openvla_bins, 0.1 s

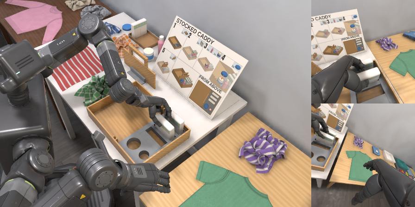R -34 232 762, -1 65 76, 94 -24 22, 96, tips 15 -12 123, 21 106 124, 4 106 125, -13 107 122, -28 104 102. L 30 70 1069, 31 84 44, -75 50 -43, 23, tips 15 -27 124, 24 -65 125, 6 -66 125, -10 -43 56, -22 -42 51. Base. Camera 1805, 1 -65 -76

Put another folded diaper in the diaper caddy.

128 128 128 128 128 128 255 128 128 128 128 128 128 128 128 128 128 128 128 128 128 128 128 128 129 128 128 128 23 128 128 128 128 128 128 128 128 128 128 128 128 128 128 128 128 128 128
